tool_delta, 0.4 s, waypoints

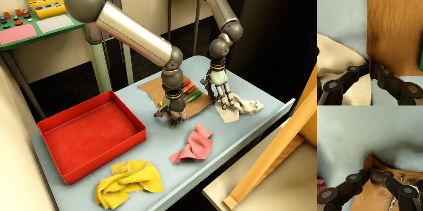R 59 683 602, 9 99 5, -80 4 60, 0, tips 0 -10 145, 23 88 141, 0 7 147, -23 78 145. L 242 678 731, 5 99 -15, -58 15 80, 0, tips 0 10 146, 23 -78 145, 0 -6 148, -23 -84 143. Base. Camera 714, -1 70 71, 100 2 0

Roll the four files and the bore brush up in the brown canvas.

R521484497505503504500t500516493i500502500m500475487r500500500 L514478503506498499501t500483492i500500500m500524486r500495496 B500500500
